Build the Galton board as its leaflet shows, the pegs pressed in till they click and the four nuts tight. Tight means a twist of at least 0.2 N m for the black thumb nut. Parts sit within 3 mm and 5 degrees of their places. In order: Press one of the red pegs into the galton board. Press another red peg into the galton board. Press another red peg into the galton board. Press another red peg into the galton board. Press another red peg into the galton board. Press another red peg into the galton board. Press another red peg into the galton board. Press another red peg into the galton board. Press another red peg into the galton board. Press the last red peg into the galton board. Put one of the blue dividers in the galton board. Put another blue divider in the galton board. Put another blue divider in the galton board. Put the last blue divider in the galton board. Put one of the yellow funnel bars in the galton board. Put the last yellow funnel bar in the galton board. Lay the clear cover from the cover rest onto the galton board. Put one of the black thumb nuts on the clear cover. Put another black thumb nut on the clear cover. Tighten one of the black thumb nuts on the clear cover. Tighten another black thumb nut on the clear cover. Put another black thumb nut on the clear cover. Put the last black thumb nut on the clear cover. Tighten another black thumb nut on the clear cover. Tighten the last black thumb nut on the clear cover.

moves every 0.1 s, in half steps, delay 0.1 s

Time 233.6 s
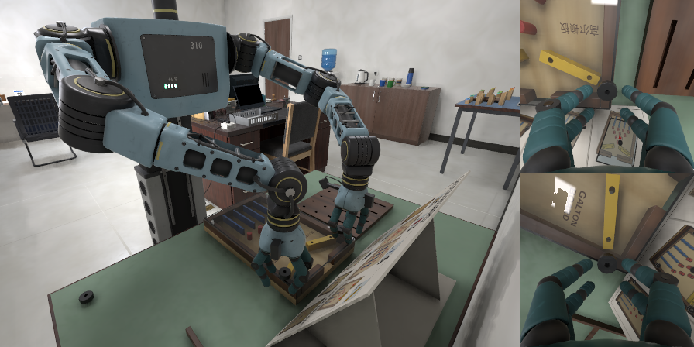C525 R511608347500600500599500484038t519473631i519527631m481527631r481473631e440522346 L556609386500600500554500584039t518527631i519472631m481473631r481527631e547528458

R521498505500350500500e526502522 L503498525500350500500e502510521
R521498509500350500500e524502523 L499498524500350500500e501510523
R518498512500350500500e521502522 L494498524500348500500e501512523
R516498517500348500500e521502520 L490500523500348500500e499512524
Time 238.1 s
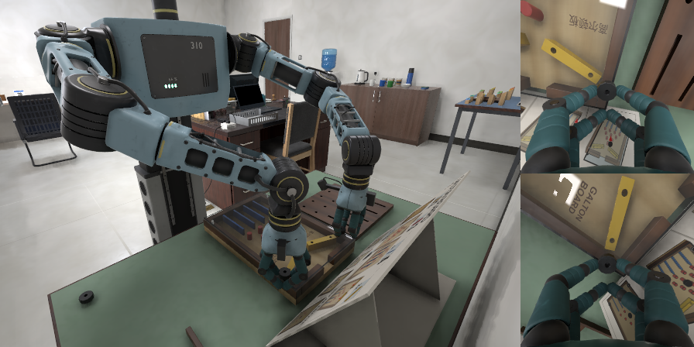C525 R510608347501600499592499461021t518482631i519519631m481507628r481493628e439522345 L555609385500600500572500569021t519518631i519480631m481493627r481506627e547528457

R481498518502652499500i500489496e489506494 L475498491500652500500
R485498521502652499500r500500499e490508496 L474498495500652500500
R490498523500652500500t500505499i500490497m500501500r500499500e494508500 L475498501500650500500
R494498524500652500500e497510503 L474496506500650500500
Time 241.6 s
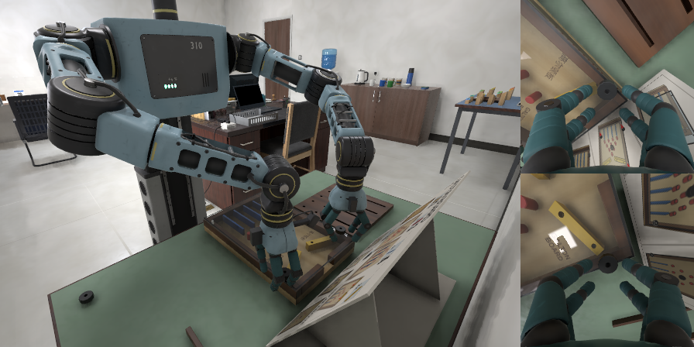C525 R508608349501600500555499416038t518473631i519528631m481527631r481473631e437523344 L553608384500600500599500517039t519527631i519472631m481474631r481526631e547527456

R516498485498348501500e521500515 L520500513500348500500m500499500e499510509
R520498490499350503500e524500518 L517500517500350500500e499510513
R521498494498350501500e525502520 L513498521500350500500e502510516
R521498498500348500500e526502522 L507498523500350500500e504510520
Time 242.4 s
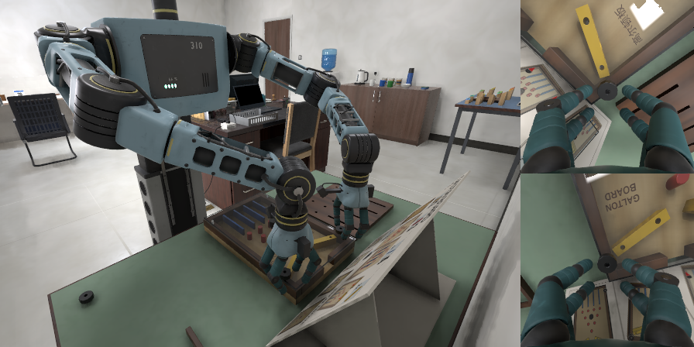C525 R515608348500600500579500562038t518473631i519528631m481527631r481473631e444522349 L556609390500600500475500597039t519527631i519472631m481473631r481527631e548530462

R510500520498348501500e517502517 L485498521500348500500
R507498523498350501500e513502512 L480498519500350500500
R501498523500350500500e507498506 L477498513500350500500
R497498525500350500500 L476498510502350499500
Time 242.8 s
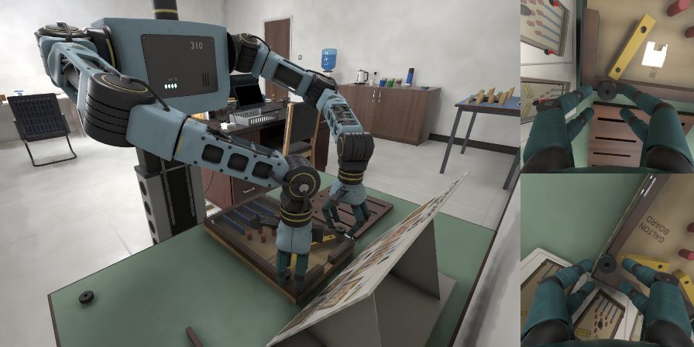C525 R516608351500600499508501600038t518473631i519528631m481527631r481473631e445522351 L554609393500600500412500547039t519527631i519472631m481473631r481527631e548532466

R492498523500348500500 L474498504500348500500
R487498522498348501500 L474500500500348500500
R484500519498348501500e495496493 L474500493500348500500
R479500517499350503500e494490491 L477500490500350500500
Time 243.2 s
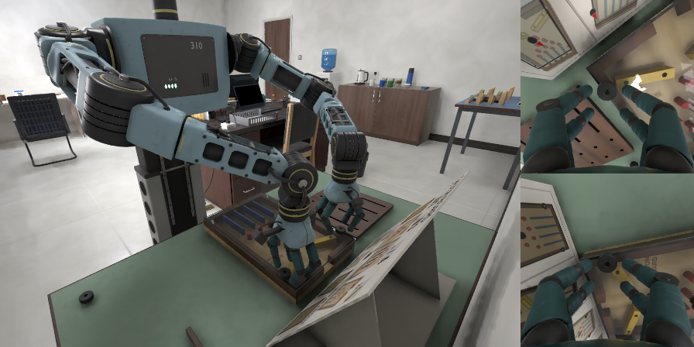C525 R515608355500600499432501573038t518473631i519528631m481527631r481473631e445522350 L550609393500600500406500467039t519527631i519473631m481473631r481527631e546535467

R477498513501350502500 L480498487502350499500
R476498510501356502500 L483498483500358500500e484520483
R481498506500394500500 L489498487500394500500e490512485
hold
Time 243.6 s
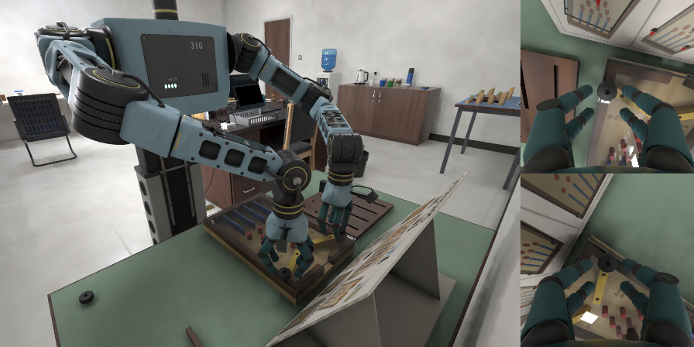C525 R512608356500600499400500505038t518473631i519528631m481527631r481473631e443520348 L548609390500600500455500411039t519527631i519473631m481473631r481527631e544538466

L495498498
R496498501500492500500
hold
hold
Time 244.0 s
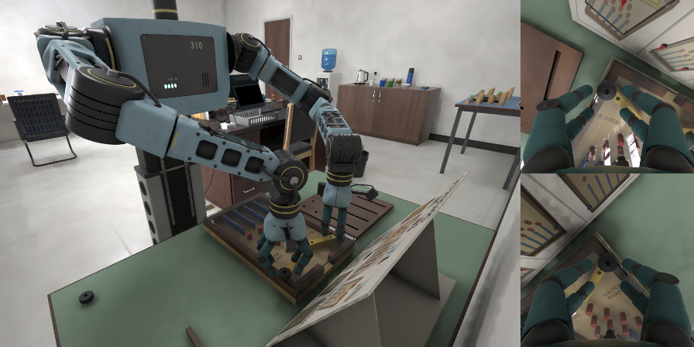C525 R512608357500600499400500494038t518473631i519528631m481527631r481473631e442520347 L547608390500600500465499406039t519527631i519473631m481473631r481527631e543539465

hold
R497500499500498500500t500506500i500494500m500495500r500506500 L499500503502514499500t500494500i500507500m500506500r500495500
R497500497500494500500t500512500i500488500m500489500r500512500 L500500504502526499500t500488500i500513500m500512500r500489500
Rt500512500i500488500r500512500 L500498504502526499500t500488500i500513500m500512500r500489500
Rt500505500i500489500m500489500r500510500 Lt500494500i500505499m500505500r500494500
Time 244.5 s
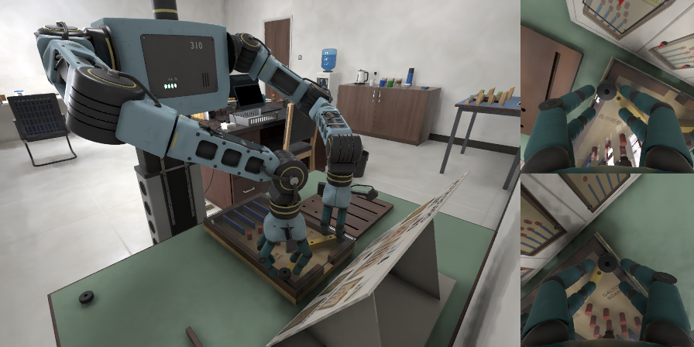C525 R511608356500600499400500492024t518480631i519521631m481521631r481480631e442520347 L547609390500600500458500409024t519520631i519480632m481480631r481521631e544538465

Rt500500499i500500499m500496501r500505500 Lt500495498i500511496m500509497r500491497
R498500501500506500500i500500499m500496500r500503500 L499498503499510498500t500486493i500525488m500520490r500480491
R506500500500544500500t500511496i500485494m500490496r500511495 L503498507500546500500t500479488i500534480m500530482r500471483
R512498497500590500500t500520493i500472489m500478489r500522489 L509498512498590501500t500479489m500524485r500477486
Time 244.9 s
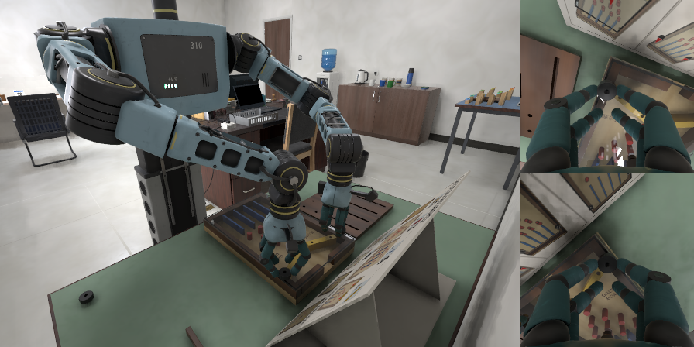C525 R512608356500600499400500493023t518481631i519520631m481514631r481487631e443520347 L548609391500600501451501413020t519517631i519482631m481494627r481507627e544538466

R517498495500624500500t500526488i500462479m500470480r500531480e516508519 L514496514498626501500t499476489i500536479m500521487r500479487
R518498491499642498500t501524489i500463480m500477485r500523485e516506517 L516496513498642501500i500536480
R516498487499648498500t501522490i500466481m500480487r500520487e516508517 L519496510500648500500
R513498484499650498500t501521491i500467483m500482489r500519489e512506515 L521496505500650500500t500476489
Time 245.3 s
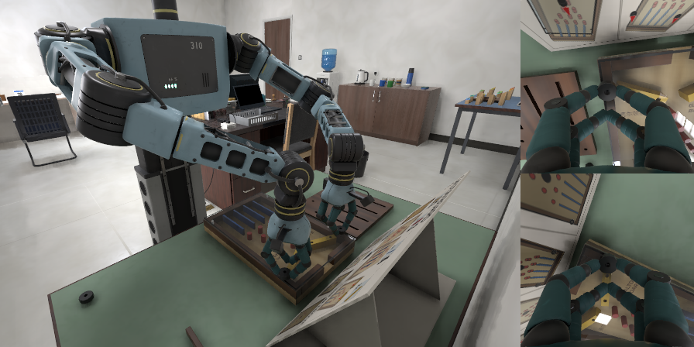C525 R514608355500600500416500554018t518484631i519518631m481506627r481496627e445522350 L550609393500600500408500460018t518517630i519483631m481495626r481505626e546535467

R509498479499650498500t500520491i500468484r500518489e507506512 L522496500500652500500
R505498479499650498500i500469484m500483490e506504509 L522496496500652500500
R499498477499650498500t500519492i500469485m500484491r500517490e501504504 L520496492500652500500
R495498476499650498500e498504501 L516496487500650500500
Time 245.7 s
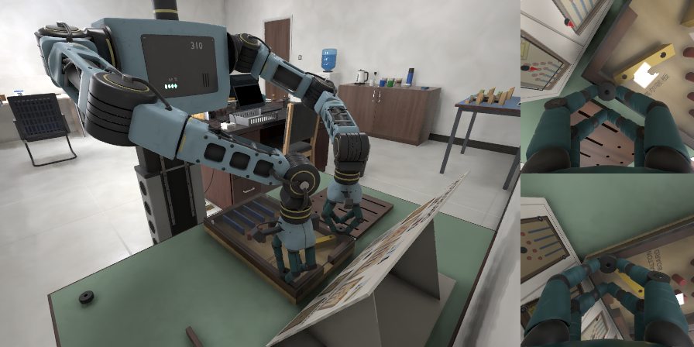C525 R516608352500600500483500598018t518484631i519518631m481506627r481495627e446522351 L554609393500600500408500540018t518517630i519483631m481495626r481505626e547532466

R491498478499650498500i500470485r500516490e494502496 L513496484500650500500
R486498480499650498500r500516491e493502492 L510496481500650500500
R482498481499650498500e489504489 L506496478500652500500
R479498485500646500500e485502489 L502496478501648502500
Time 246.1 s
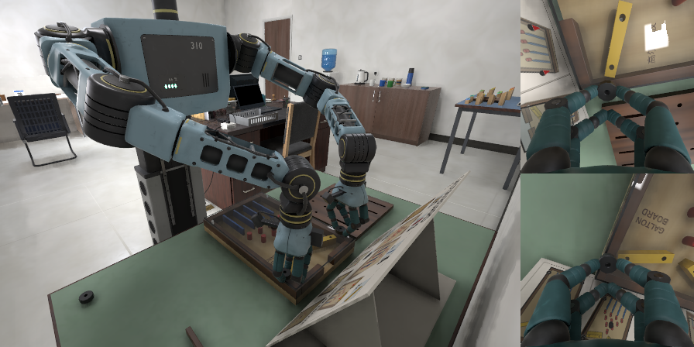C525 R515608349500600499560500580019t519484631i519518631m481506627r481495627e444522349 L556609390501600500467500594018t518517630i519482631m481495626r481505626e548530462

R479498491502626499500e487500488 L498496479501628502500
R483498494502604499500 L496496484500604500500
R484498498500586500500t500518493i500471486m500485492r500515491 L493494488500586500500
R485498500500578500500 L494494490500576500500
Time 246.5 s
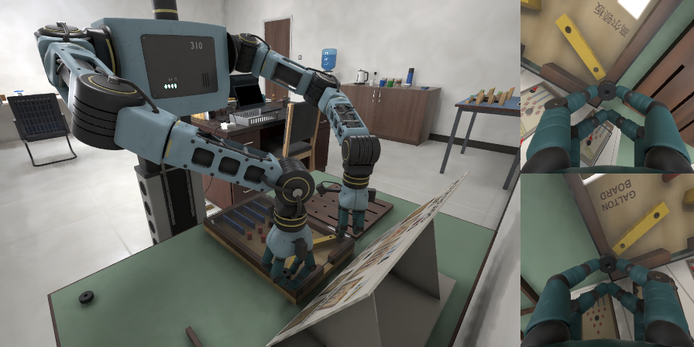C525 R513608347500600500597500525019t519484631i519518631m481506627r481495627e442522347 L556609387500600500534500594018t518517630i519482631m481495626r481505626e547529459

R485498500500574500500 L492496490500574500500
R486498501500574500500 L492496490500572500500
R486498501500572500500 L490496491500572500500
R486498503500572500500 L489496494500572500500
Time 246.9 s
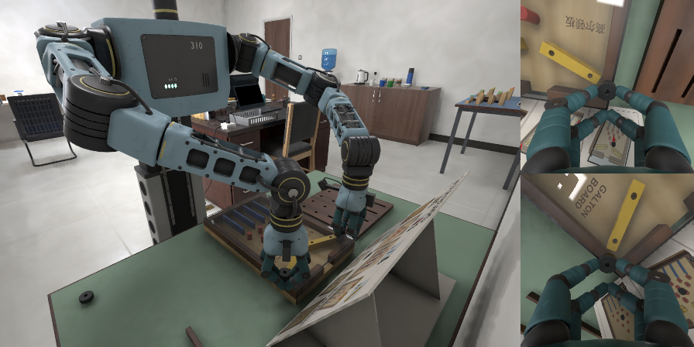C525 R511608347500600500599500484019t519483631i519518631m481506628r481495627e440523346 L555609385500600500569500573019t518517630i519482631m481495626r481505626e547529457

R487498505500572500500m500486492r500514492e493496494 L489496494500574500500e499490486
R487498505499572498500i501472487 L487496494500574500500
R488498507499572498500t500518493i501472487 L487494494500572500500
R488498507500572500500i501472487 L488494496502572499500i499537478
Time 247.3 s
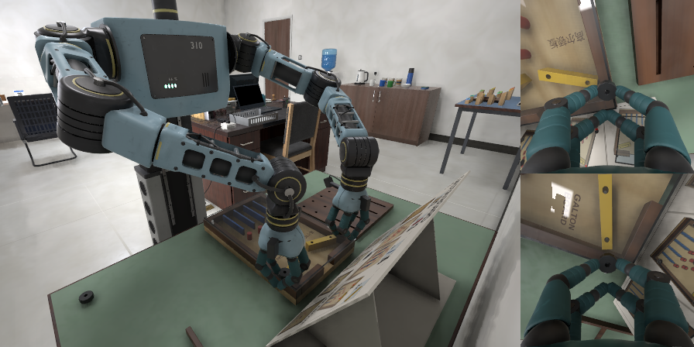C525 R509608348500600500585500447019t519483631i519518631m481506628r481495627e438522345 L554609384500600500592500540018t518517630i519482631m481495626r481505626e547527456

R488498509500574500500 L486496497502572499500
R488498509500574500500 L487496499502572499500
R491498510500574500500 L487496501500572500500
R491498510500572500500e497500499 L486494501500572500500
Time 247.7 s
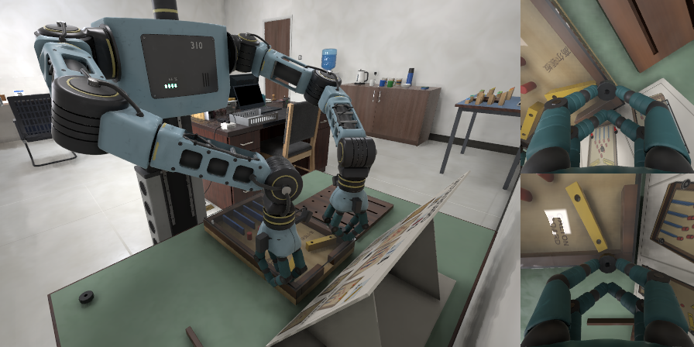C525 R508608349500600499557500418019t518483631i519518631m481506628r481495627e437523344 L552609384500600500600500502018t518517630i519482631m481495626r481505626e547527455

R494498511499572498500e499498498 L486494503500574500500
R494498511499572498500e499498498 L486494503500574500500
R494498511501574497500 L487494505499574498500
R496498512502574499500 L487496505499572498500e503488497
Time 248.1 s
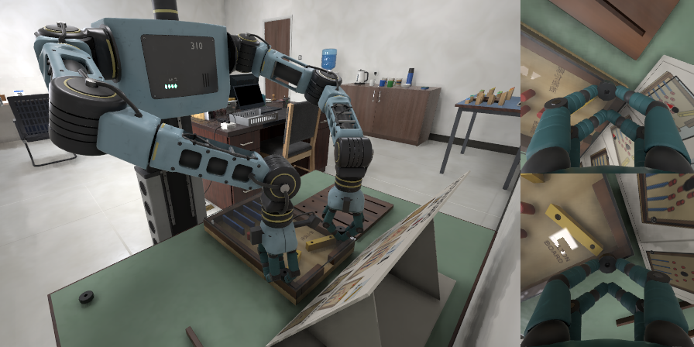C525 R507608351500600499522499402019t518483631i519518631m481506628r481495627e437523344 L550609384500600500593500462019t518517630i519482631m481495626r481505626e547527456

R496498512502574499500 L488496507499572498500
R498498512500574500500 L490496506502572499500
R501498513500574500500 L490494508502572499500i499537478
R501498513500572500500 L490494508502570499500i499537478
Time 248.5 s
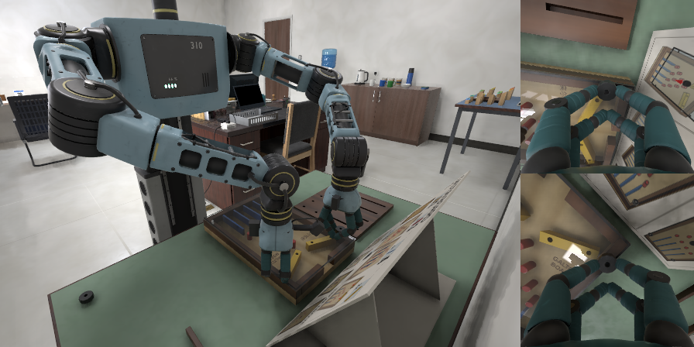C525 R507608353500600500482500402019t517483631i519518631m481506628r481495627e437524344 L549609385500600500571500430019t519517630i519482631m481495626r481505626e548525456

R502498510499558498500 L492494507500560500500
R501498508499544498500 L494496507500546500500
R500498506500534500500 L496496506499534498500
R500498504500528500500 L497494503499528498500
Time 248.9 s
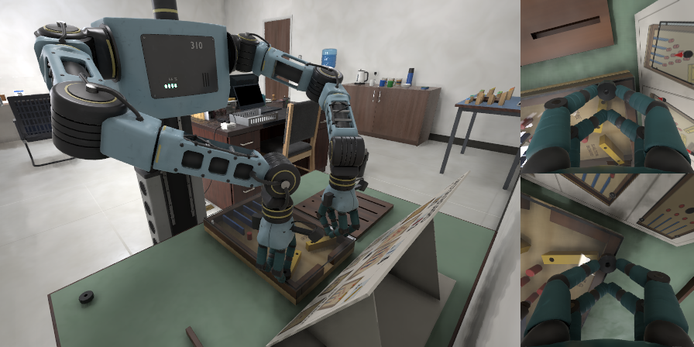C525 R508608354500600500453500412019t517483631i519519631m481506628r481495627e437525345 L548609386500600500546500411019t519517630i519482631m481495626r481505626e548525457

R496498501500500500500t502517493i500473487m500487493r500513493 L498498501500500500500
hold
hold
hold
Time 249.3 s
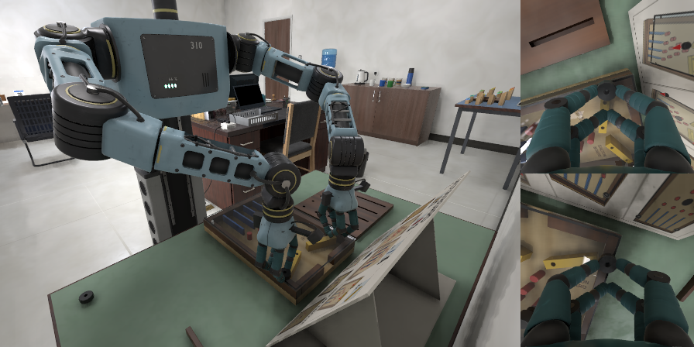C525 R508608354500600500451500413019t517483631i519519631m481506628r481495627e437525345 L548609386499600500544501410019t519517630i519482631m481495626r481505626e548525457

hold
R498498501 L496498501499502498500
L497498503499510498500
L495498504499518498500
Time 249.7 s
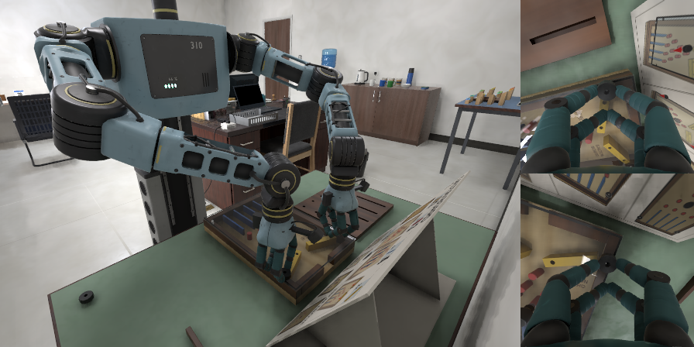C525 R508608354500600500452500412019t518483631i519519631m481506628r481495627e437525345 L548609386500600500544500410019t519517630i519482631m481495626r481505626e548525457

L495498504499526498500
L496498506499528498500
L495498504499522498500
L497498503
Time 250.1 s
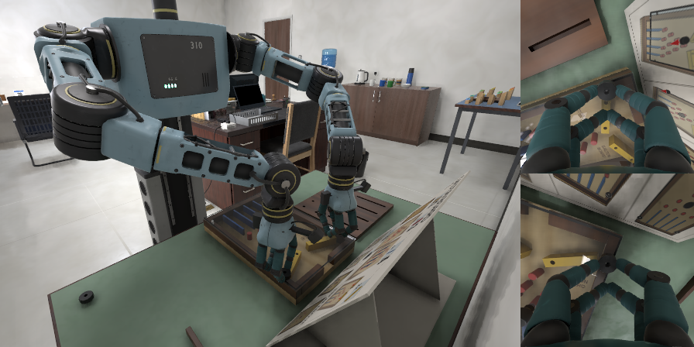C525 R508608354500600500452500412019t518483631i519518631m481506628r481495627e437525345 L547609387500600500533500406019t519517630i519482631m481495626r481505626e549525458

hold
hold
hold
Rt501513495i499479491m500490495r500510495 L498496501t499482493i499529485m500516491r500484491
R498496501t500505499i500493498m500497499r500504499 L498494501t500494498i500511496m500506497r500494497
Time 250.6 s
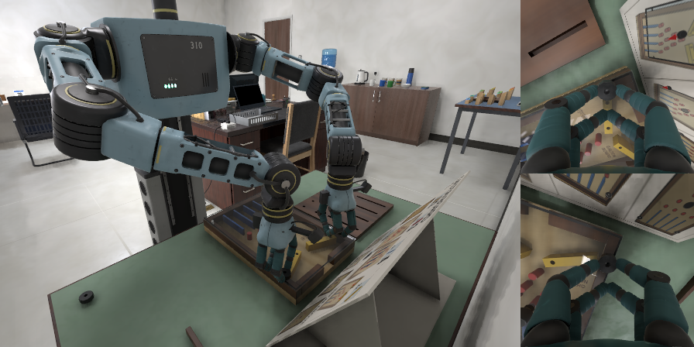C525 R508608354500600500452500412019t518483631i519519631m481506628r481495627e437525345 L547609387501600500530500405019t520517630i519482631m481495626r481505626e549525458

Rt500499500i500501500m500501500r500499500 Lt500501500i500499500m500499500r500501500
R498494501t500497500i500503500m500503500r500497500 L498494501t500503500i500497500m500497500r500503500
Rt500495500i500505500m500505500r500495500 L498494501t500505500i500495500m500495500r500505500
R496494501t501483499i500516499m500520502r500478502 L498494501t499516500i500485499m500480503r500520503
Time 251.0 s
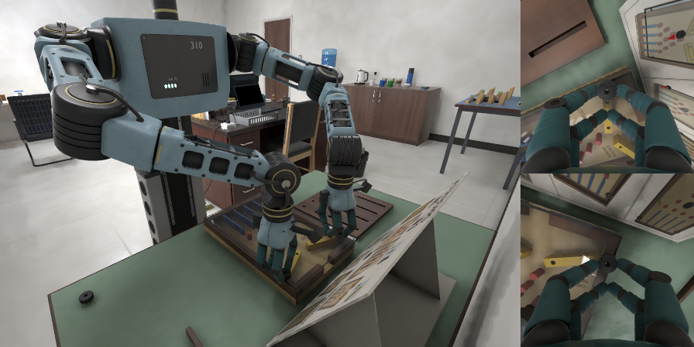C525 R508608354500600500452500412025t517480631i519521632m481509628r481493628e437525345 L547609387501600500530500405025t520520631i519479631m481493627r481508627e549524458

R496494501i500514499m500522502r500477502 L498494501t499514500m500478504r500521504
R498490501t501491499i500509499m500519502r500480502 L498490501t499509500i500490499m500480503r500519503
R496474500500496500500i500502500m500511501r500488501 L497478503500496500500i500497500m500488502r500512502
R488460498500488500500t500501500 L497466503500488500500m500493501
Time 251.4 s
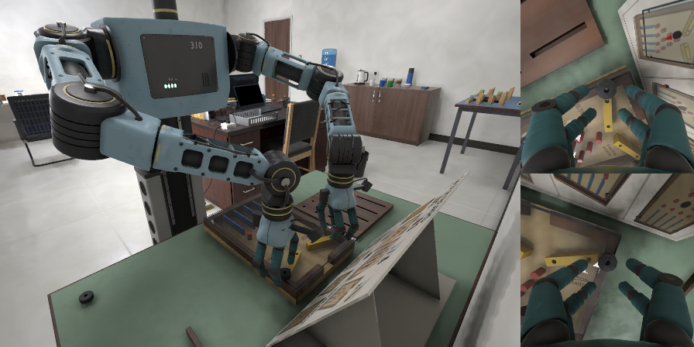C525 R508607354500600500452500412052t518466631i519534631m481529630r481472630e436524344 L547608387501600500529500404051t519533631i519466631m481472630r481528630e549524458

R461454490500472500500i500499500m500503501 L495460509500468500500
R427460479500452500500e436468452 L493460516500446500500r500502500
R390470466500432500500e402466442 L487464531500420500500
R361478458500416500500e378464441 L482470546500400500500
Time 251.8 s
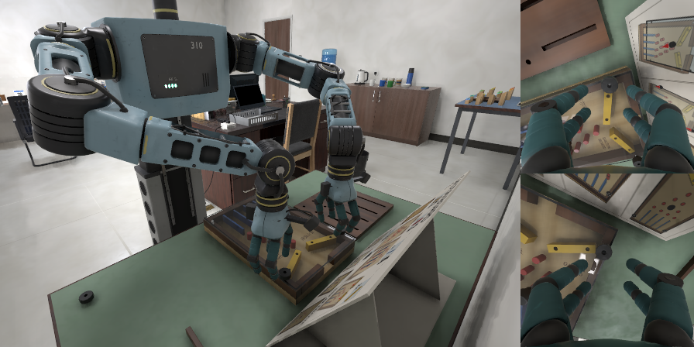C525 R502600352501600499467499406050t518467631i519533631m481533631r481468631e427520337 L547602388501600500547499412050t519533631i519467631m481468631r481532631e551522462

R344484454501408502500e362464450 L477478561500384500500e513490555
R337486453501404502500 L476484570500376500500
R334488452501402504500 L476486574498372501500
R334488452501400504500 L476488576499370503500
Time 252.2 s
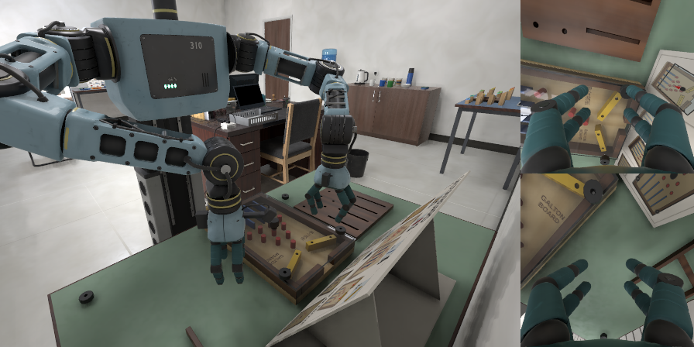C525 R478598344502600499516499401050t518467631i519533631m481533631r481468631e404514330 L544598397501600500590499456050t519533631i519467631m481467631r481533631e553520472

R334488452501400504500 L476488576499368503500
R335488454501402504500 L476488574501368502500
R334488452499402503500 L476490574501368502500
R334488452499402503500 L476490574501368502500e495490564
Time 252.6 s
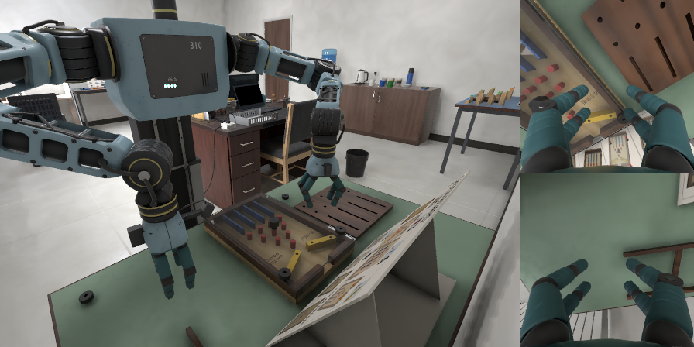C525 R452596337501600500564499423050t518467631i519533631m481533631r481468631e378509333 L540596409501600499597499526050t519533631i519467631m481467631r481533631e553520483

R337490453499402503500 L476490576500370500500
R340490456500406504500 L476488576500370500500
R355490461500414504500 L476488574500372500500
R375490466501426502500 L479488571501376502500
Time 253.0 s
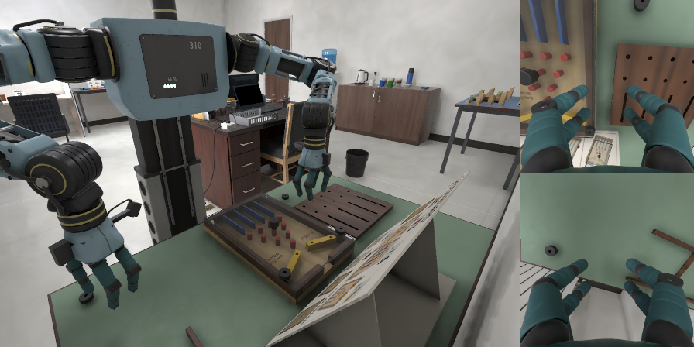C525 R427594329501600500594499466050t518467631i519533631m481533631r481468631e357506344 L536595421501600499556500583050t519533631i519467631m481467631r481533631e551518494

R401492473501446502500 L480490564501388502500
R427496478501464502500 L484492556499404503500
R454498488499480503500 L484494547500430500500
R476498494 L488494539500454500500
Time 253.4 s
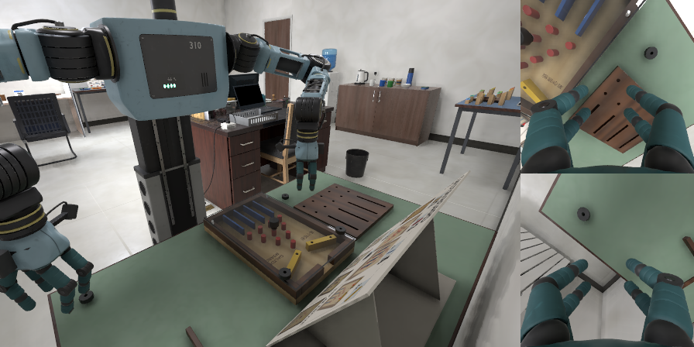C525 R412593324501600500600499495050t518467631i519533631m481533631r481468631e348504352 L533593431501600500500500600050t519533631i519467631m481467631r481533631e549516503

L490496528500474500500
hold
hold
hold
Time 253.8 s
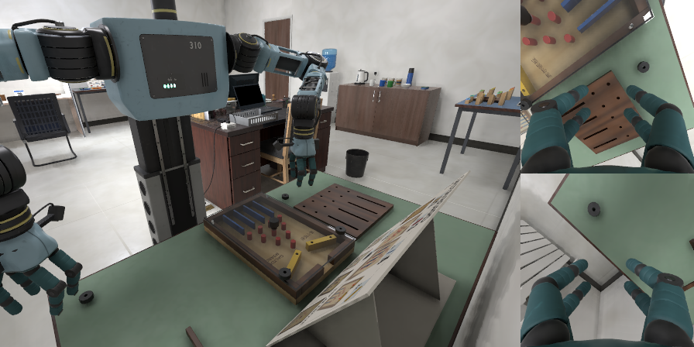C525 R410593324500600500600500498050t518467631i519533631m481533631r481468631e348504353 L532593435501600500484501599050t519533631i519467631m481467631r481533631e548515506

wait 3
L501500502
R501500502 L501500504
hold
hold
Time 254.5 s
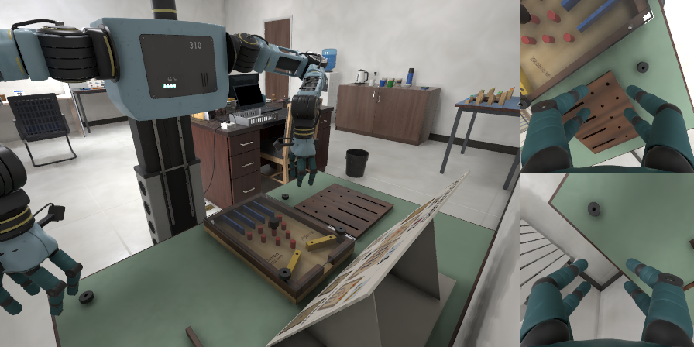C525 R410593324500600500600500498050t518467631i519533631m481533631r481468631e348504352 L532593435501600500484500599050t519533631i519467631m481467631r481533631e548514506

hold
B499500500
B491504500
B478511500
B465517500
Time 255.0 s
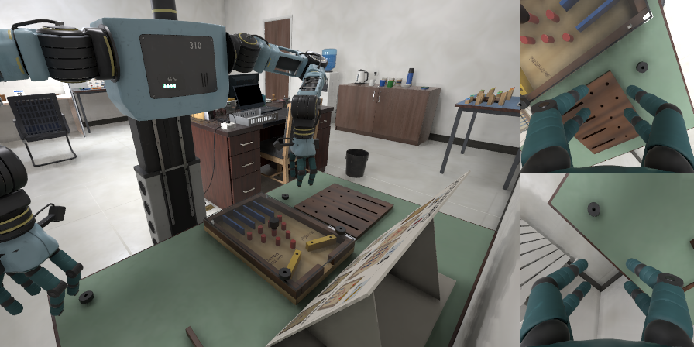C525 R410594325500600500600500498050t518467631i519533631m481533631r481468631e346504357 L531593436501600500484500599050t519533631i519467631m481467631r481533631e546514511

B459520500
R498494512 B462518501
B474512500
hold
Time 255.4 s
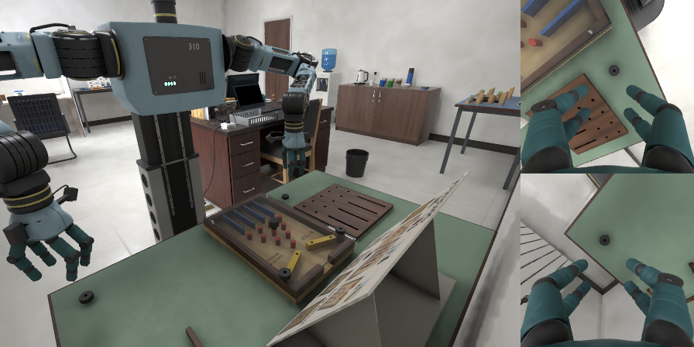C525 R404592345500600499600500498050t518467631i519533631m481533631r481468631e342504372 L525592456501600499484501599050t519533631i519467631m481467631r481533631e541514526

hold
hold
hold
hold
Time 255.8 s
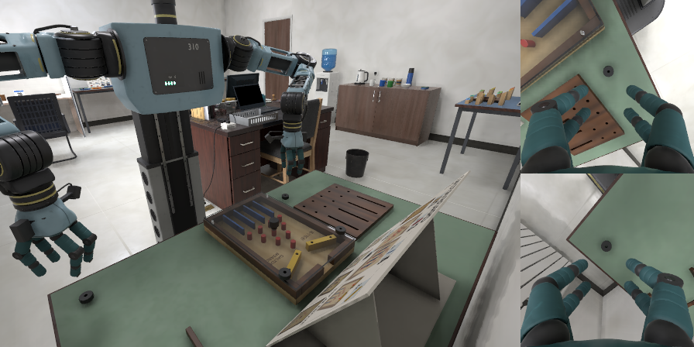C525 R405594343500600500600500498050t518467631i519533631m481533631r481468631e342504372 L526593454501600500484500599050t519533631i519467631m481467631r481533631e542514526

hold
hold
hold
hold
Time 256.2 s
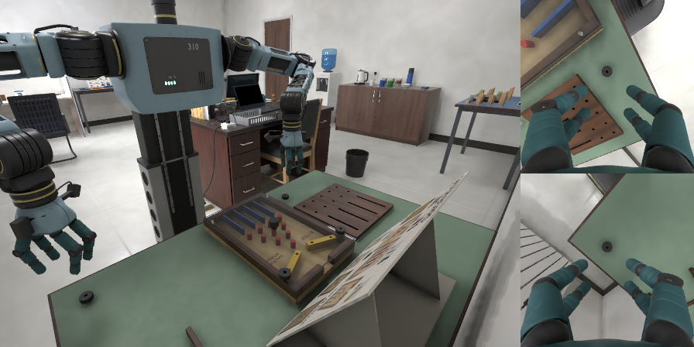C525 R404593344500600500600500497050t518467631i519533631m481533631r481468631e342504372 L526593456501600500484501599050t519533631i519467631m481467631r481533631e541514526

hold
hold
hold
hold
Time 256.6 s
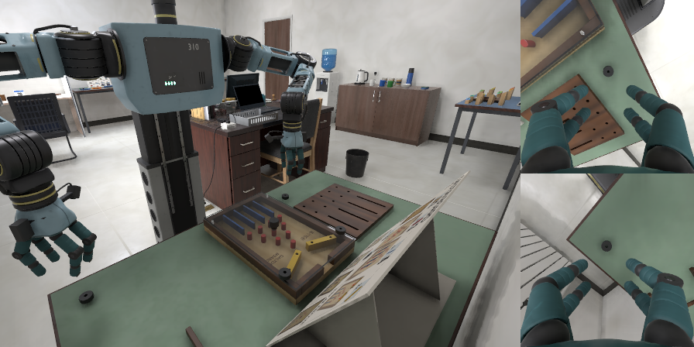C525 R404593344500600500600500497050t518467631i519533631m481533631r481468631e342504373 L526593455501600500484500599050t519533631i519467631m481467631r481533631e541514526

R500516500 L500516500
R502536499 L500536500
R500560500 L500562500
R500578500 L499580503
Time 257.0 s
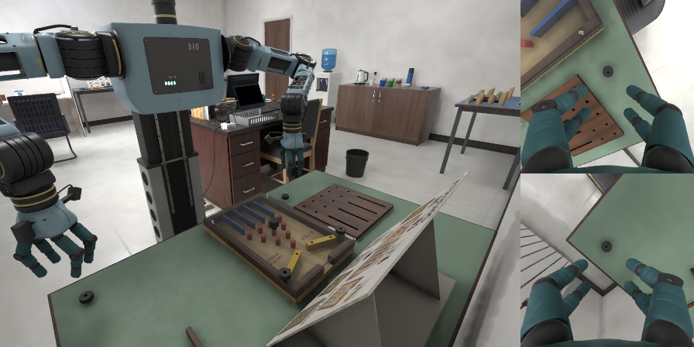C525 R404596344500600500600500497050t518467631i519533631m481533631r481468631e343504371 L526596455501600500484500599050t519533631i519467631m481467631r481533631e542516525

R500586500 L499586503500500500500
R500584500500498500500 L499584503
R498568501 L499570503
R499552503 L499554503
